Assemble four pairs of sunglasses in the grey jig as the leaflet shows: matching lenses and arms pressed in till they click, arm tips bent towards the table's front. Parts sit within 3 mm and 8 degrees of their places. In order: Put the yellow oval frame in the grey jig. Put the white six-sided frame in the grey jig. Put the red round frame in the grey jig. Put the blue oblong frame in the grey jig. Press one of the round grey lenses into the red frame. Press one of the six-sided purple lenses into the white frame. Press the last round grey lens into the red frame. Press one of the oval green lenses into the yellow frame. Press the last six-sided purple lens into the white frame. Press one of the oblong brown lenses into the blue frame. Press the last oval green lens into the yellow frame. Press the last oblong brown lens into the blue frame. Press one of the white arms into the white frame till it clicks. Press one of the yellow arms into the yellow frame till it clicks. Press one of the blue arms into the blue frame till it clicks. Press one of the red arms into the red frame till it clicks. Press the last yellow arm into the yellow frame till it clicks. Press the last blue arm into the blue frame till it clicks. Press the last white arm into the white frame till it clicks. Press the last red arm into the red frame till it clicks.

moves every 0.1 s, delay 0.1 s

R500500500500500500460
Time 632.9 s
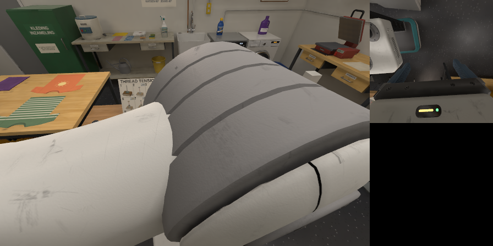C545 R421608236500600500403500476110e504518263 E486544

R498500506500503500460
R495499517500507500460
R491499531500510500460
R487499543500511500460
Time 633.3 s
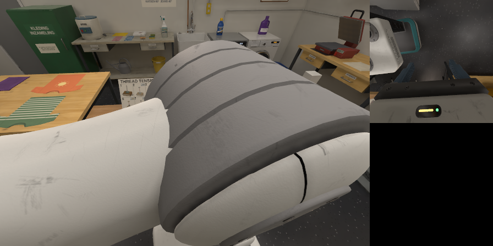C545 R420608240500600500402500482085e504518264 E486544

R485499551500511500460
R485498556500511500500
R488498558500511500500
R492498559501511500500
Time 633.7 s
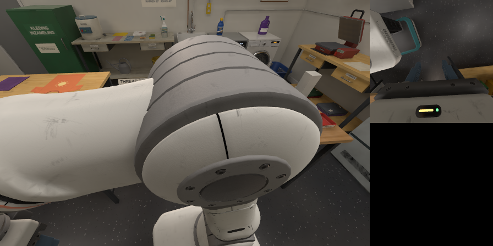C545 R414607262500600499400500499049e502518268 E486544

R496499559501511500500
R498499559501511500500
R502498560501511500500
R506498560501511500500
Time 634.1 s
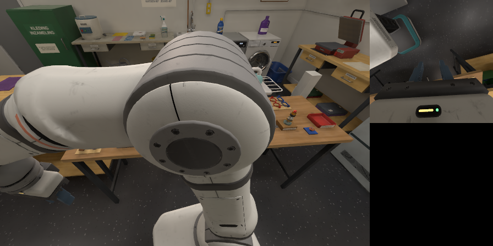C545 R413607286500600500401500515040e500519273 E486544

R510498559501511501500
R513499558501511500500
R516499557500511500500
R519499556500511500500
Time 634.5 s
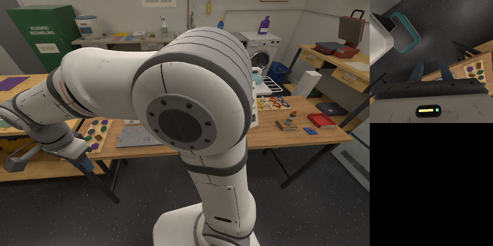C545 R417606310500600500405500530040e500519279 E486544

R524498554501511500500
R527498553501511500500
R530498551501511500500
R533499550501511499500
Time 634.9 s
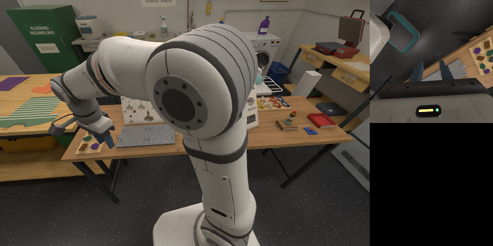C545 R427605333499600499411499545040e502519285 E486544

R536499547501511499500
R539499545501511500500
R542498542500511500500
R544498540500511500500
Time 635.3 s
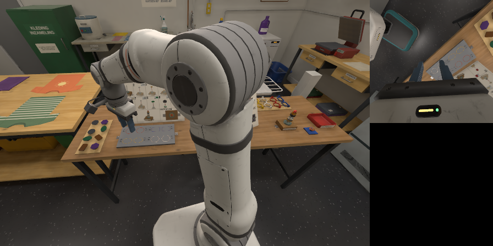C545 R443605352499600500419499559040e506519289 E486544

R546499537501511499500
R548499534501511499500
R551499531501511499500
R552499528500511500500
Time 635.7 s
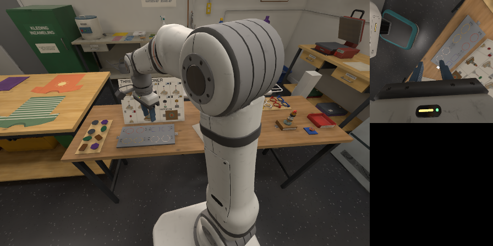C545 R462604367499600500429500571040e510519292 E486544

R554499525500511500500
R555498522500511499500
R556498518501511499500
R557498515501511499500
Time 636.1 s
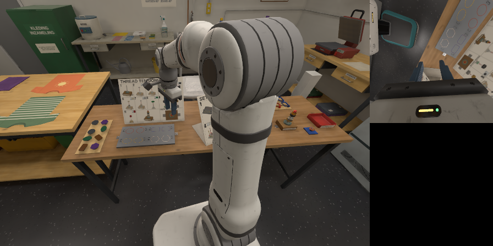C545 R485604377499600499442500581040e516519294 E486544

R559499511500511499500
R559499508500511499500
R559499504500511499500
R559498500500511500500
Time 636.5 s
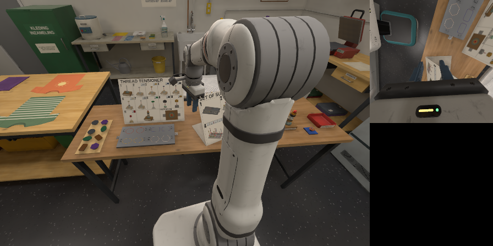C545 R509604381499600500455500589040e521518293 E486544

R555499498500511500500
R550499497501511499500
R540499497500511499500
R529499497500511499500
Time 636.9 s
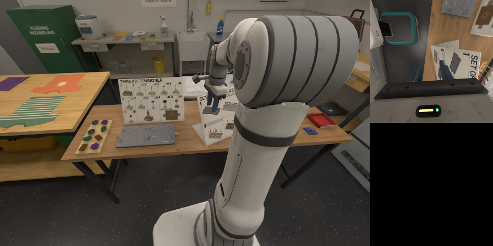C545 R531603380499600500470499595040e526518291 E486544

R517500499500509499500
hold
hold
R500500500
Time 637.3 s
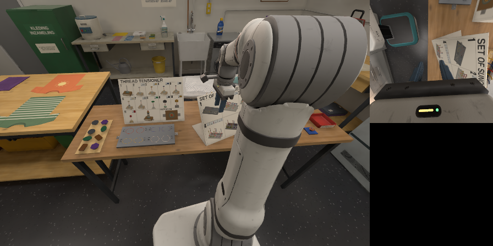C545 R537603380499600500480500598040e528517291 E486544

hold
R500499500
R500494500e500495500
R500486500e500486500
R500478500e500479500
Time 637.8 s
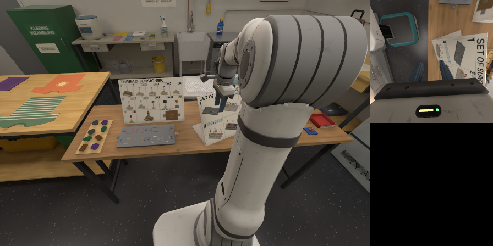C545 R537603380500600500480500598040e528518291 E486544

R500473500e500477499
R500474500e500478499
R500476500e500478499
R500478500e500478500
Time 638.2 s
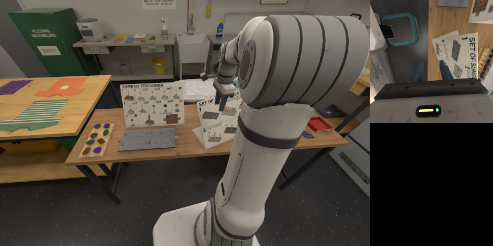C545 R537601380500600500480500598040e528518291 E486544

R500480500e500478501
R500487500e500480502
hold
hold
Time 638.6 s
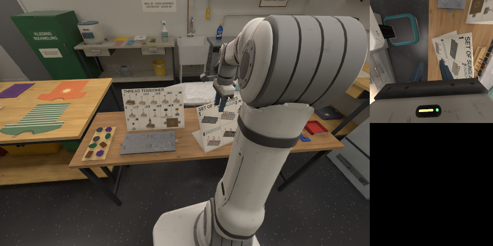C545 R537603380500600500480500598040e528518291 E486544

hold
hold
hold
B500500499
B500500496
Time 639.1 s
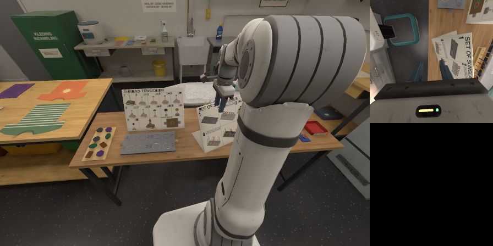C545 R537603380500600500480500598040e528518291 E486544

B500500490
B500500481
B500500472
B500500463
R501500500 B500500455
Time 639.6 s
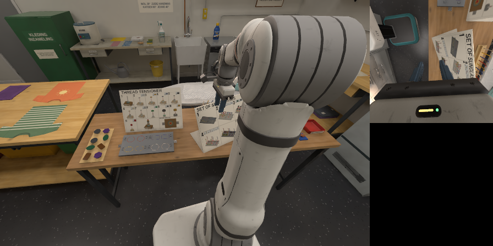C545 R537603380500600500480500598040e528518291 E486544

B500499446
B500499437
B500498430
B500498422
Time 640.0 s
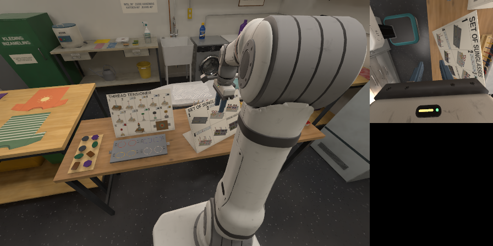C545 R537603380500600500480500598040e528518291 E486544

R501500500 B500497416
B500497408
B501496402
B501495397
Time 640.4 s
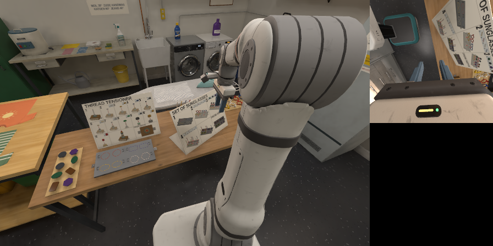C545 R538603380500600500480500598040e528518291 E486544

R501500500 B501495393
B500494388
B499493386
B499492379
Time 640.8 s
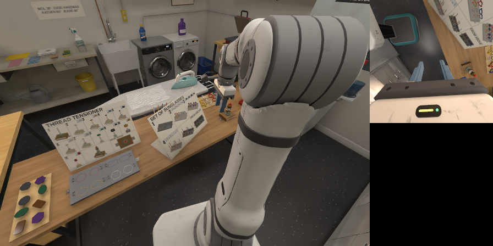C545 R538603379500600500480500598040e528518291 E486544

B500490375
B501488375
B501489373
B503486371
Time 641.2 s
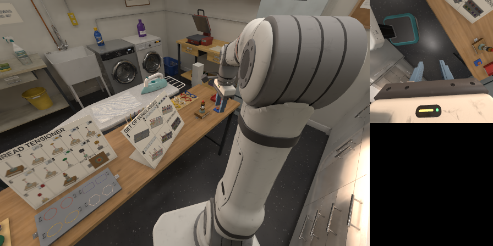C545 R538604379499600500480500598040e527518290 E486544

B505483377
B502487383
B501487381
B505481394
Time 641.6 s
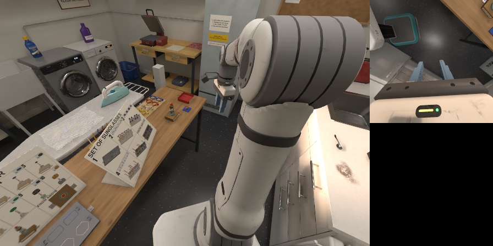C545 R538604379499600499480500598040e527518290 E486544

B505480407
B500486414
B501483409
B501477422
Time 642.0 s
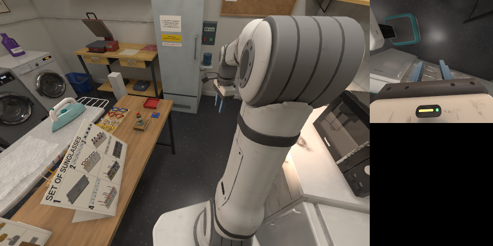C545 R538604379499600500480500598040e528518291 E486544

B497480420
B496480411
B500474421
B499474435
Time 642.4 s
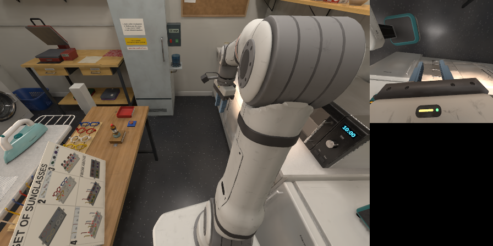C544 R538602380500600501480499598040e529517294 E486544

B497477439
B496475438
R499498498 B497472447
B496472447
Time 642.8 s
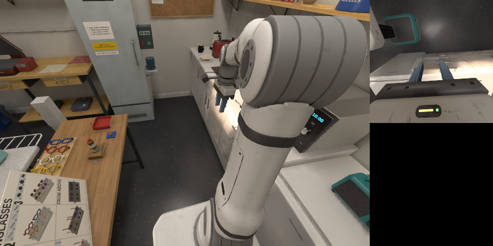C544 R538602380500600501480499598040e529517293 E486544

R499500500 B496472445
B498470452
B498469461
B498470466
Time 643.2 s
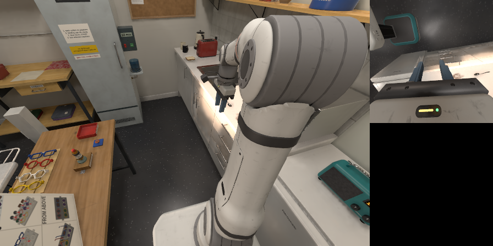C545 R538603380500600501480499598040e528517292 E486544

B499469471
R499499499 B500469481
B501468488
R499500500 B504468496
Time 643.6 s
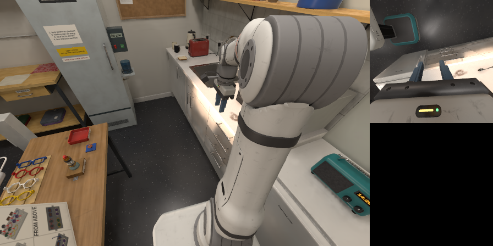C545 R538603379500600500480500598040e528518291 E486544

B507468506
B510468520
B512469533
R499500500 B515469548
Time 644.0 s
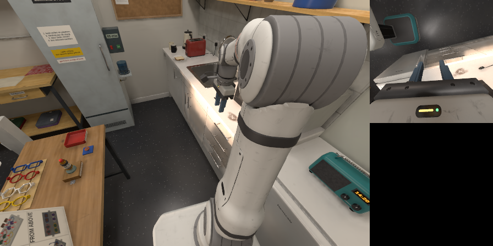C545 R537603380499600500480500598040e528517291 E486544

R499500500 B518470563
R498500500 B521471576
B522471588
R499500500500499500500 B524473597
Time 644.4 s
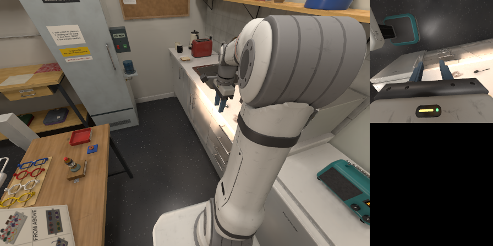C545 R537603380499600500480500598040e528518291 E486544

B527474605
B529476613
B529476619
R501499499 B530479626
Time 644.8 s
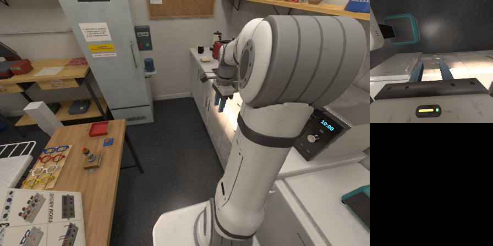C545 R537603380500600500479500598040e528517291 E486544

B532482630
B533484635
R498501501 B531484640
B532488643
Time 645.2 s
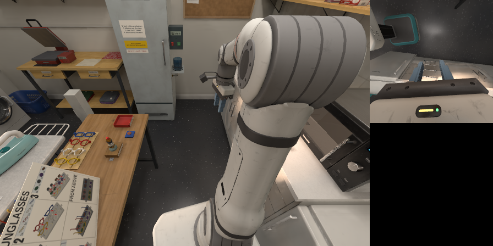C545 R537603379500600500479500598040e529517290 E486544

B534494643
R493502503 B532494648
B530494651
B535502641
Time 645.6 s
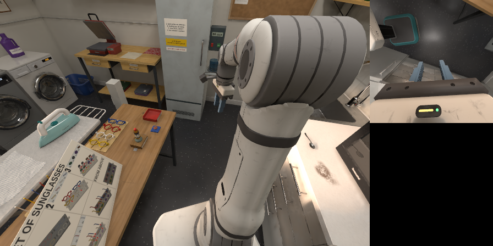C545 R537604379500600500479500598040e530517290 E486544

B538507632
B537504630
B539505636
B543513624
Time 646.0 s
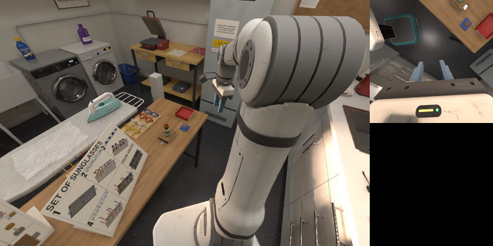C545 R537604379500600500479500598040e529517290 E486544

B541511614
B535505606
B536511600
B535518581
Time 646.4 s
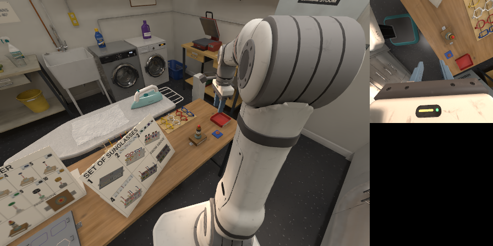C545 R536603380500600500479500598040e527518292 E486544

R488503505 B532513577
B530513575
B531519561
R492501504 B528520563
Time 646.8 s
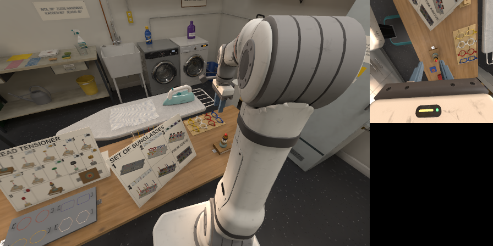C544 R536603380499600501479499598040e525518292 E486544

B524516563
B525520560
B524524550
B520522548
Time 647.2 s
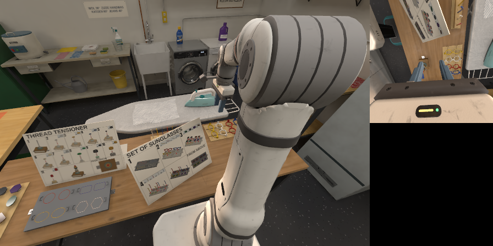C544 R536603380499600501479499598040e525518293 E486544

B517521546
B517525535
B515526531
B512525528
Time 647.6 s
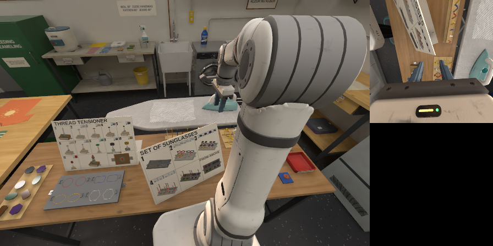C545 R536603380499600500479499598040e526518292 E486544

B512526521
R503499499500501500500 B511528511
B509528507
B507528505
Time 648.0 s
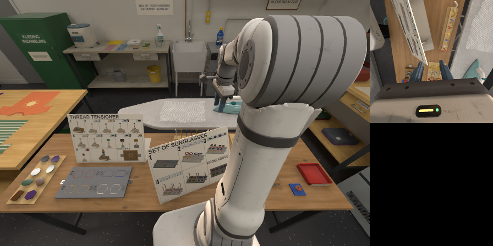C545 R537603380500600500479500598040e528517291 E486544

hold
hold
hold
hold
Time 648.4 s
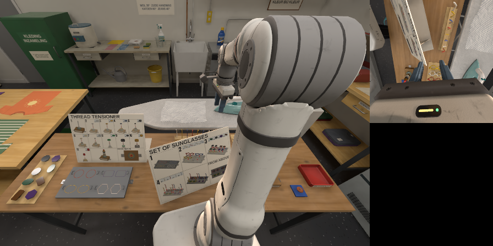C545 R537603380500600500480500598040e528517291 E486544

R501500499
hold
hold
hold
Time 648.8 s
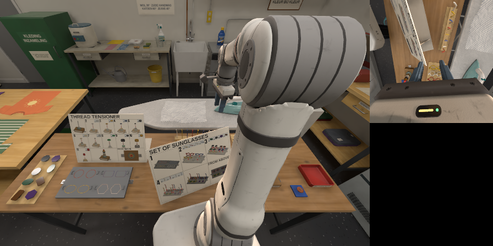C545 R537603380500600500480500598040e528518291 E486544

hold
R506507502500501500500 B500500500
R514516505500503500500
R523525506500503500500
R531533511500504500500
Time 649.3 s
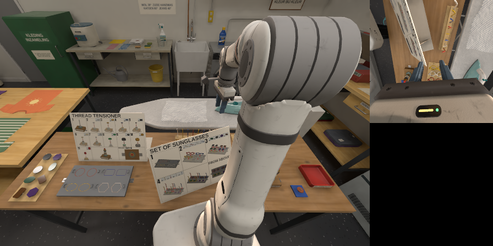C545 R539606381500600500481500598040e528518294 E486544

R535539513500504500500
R538540510500504500500
R537541510500503499500
R535542512500503499500
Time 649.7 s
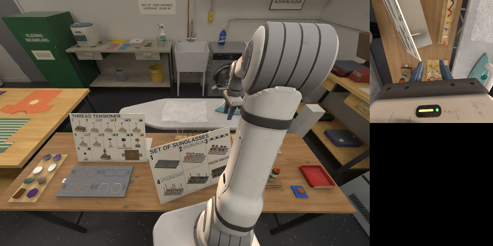C545 R553621385499600500487500599040e534521304 E486544

R533543512501503500500
R533544510501503500500
R533544510500503499500
R532544511500503499500
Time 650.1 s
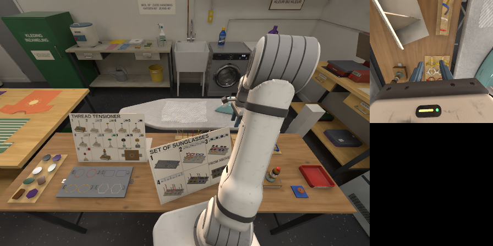C545 R568639389499600500491500600040e542528317 E486544

R531545512501503499500
R531545510501503500500
R531544510500503500500
R531543510500504499500
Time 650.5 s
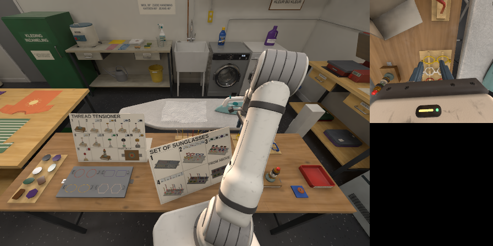C545 R581658394499600500495500600040e552539330 E486544

R528540509501504499500
R523534508501503500500
R515526505
R507520503
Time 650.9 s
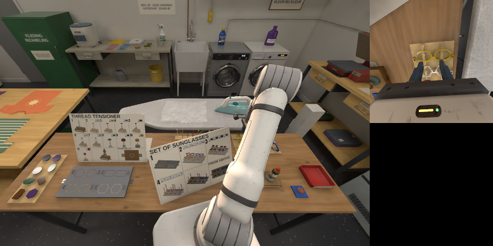C545 R592675397499600500501500600040e561551339 E486544

R502510501
R500503499
hold
hold
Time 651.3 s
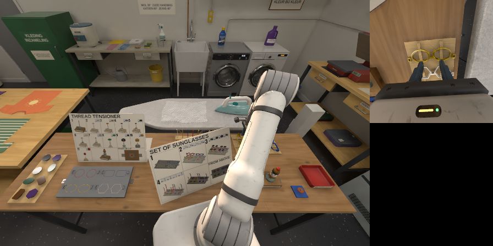C545 R594680398499600500501500600040e564555341 E486544

R498507501
R496515501
R495522501
R496523500
